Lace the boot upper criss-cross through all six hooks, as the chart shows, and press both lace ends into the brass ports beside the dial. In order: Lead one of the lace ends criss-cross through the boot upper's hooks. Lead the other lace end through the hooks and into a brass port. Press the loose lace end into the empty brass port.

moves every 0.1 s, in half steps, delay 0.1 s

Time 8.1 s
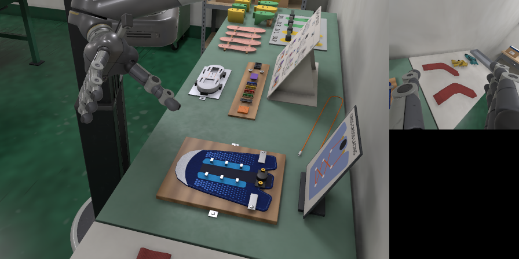C535 R472596415544535417422469445152t500408676i530590678m500590678r470590678e535543483

hold
B495500500
B482500500
B467500500
B456500500
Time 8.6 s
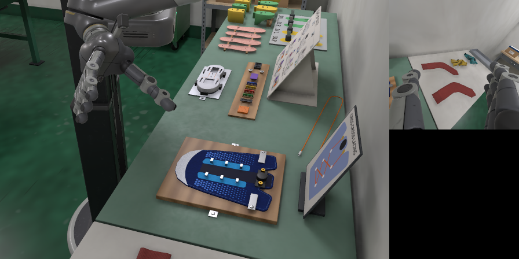C535 R467596415544535417422469446152t500408676i530590678m500590678r470590678e532544483

B451500500
B452500500
B460500500
B474500500
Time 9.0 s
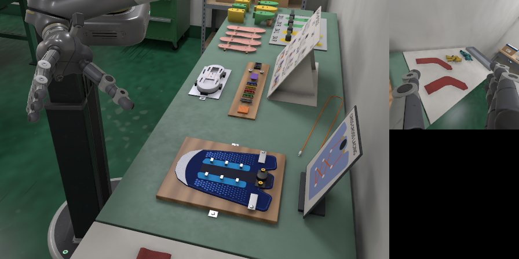C535 R443596415544535417422469445152t500408676i530590678m500590678r470590678e507543483

hold
hold
hold
hold
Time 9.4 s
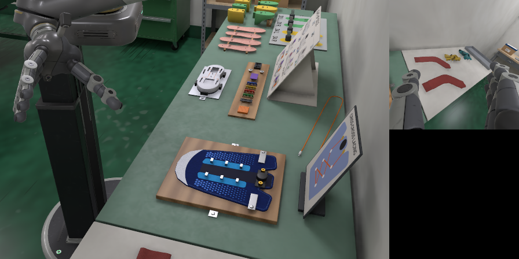C535 R442596415544535417422469445152t500408676i530590678m500590678r470590678e504543482

hold
hold
hold
hold
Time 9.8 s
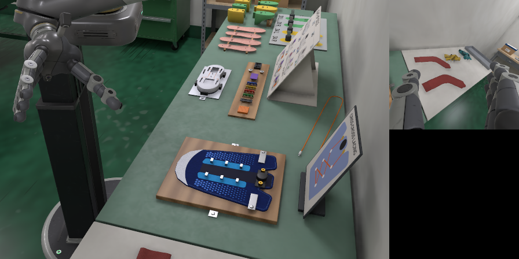C535 R441596415544535417422469445152t500408676i530590678m500590678r470590678e505543483

hold
Ri500503499r500503499
Ri500513494r500513494
Ri500520490r500520490
Ri500528482r500528482
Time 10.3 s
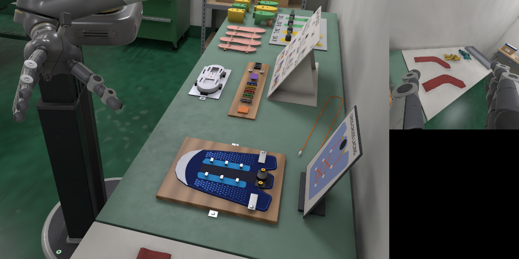C535 R441596415544535417422469445152t500408676i530594677m500590678r470594677e505544483

Ri500522485r500522485
Ri500515489r500515489
Ri500508494r500508494
hold
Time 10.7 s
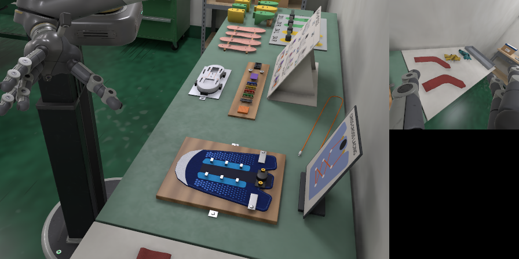C535 R441596415544535417422469445152t500407676i530623659m500590678r470623659e505544483

Rt500501500i500501499m500499500r500501499
R509510485506504493500t500509500m500491500e515528509
R522528464514512481500t500512500m500488500e534570522
R540542446520520470500t500511500m500489500e547604543
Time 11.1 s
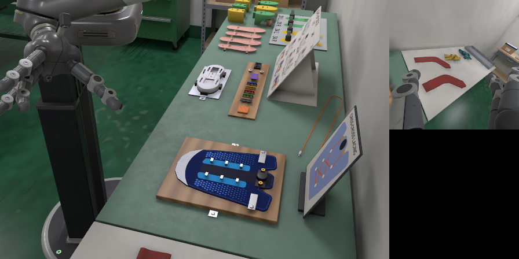C535 R442598413544536417420475446149t500412677i530623658m500585679r470623658e508551485

R553548436524524461500t500509499m500490499e550612555
R562544442527526458500t500508499m500489499e545574563
R568536455529530457500t500507500m500489500
R578522475533530461500t500507500m500488500
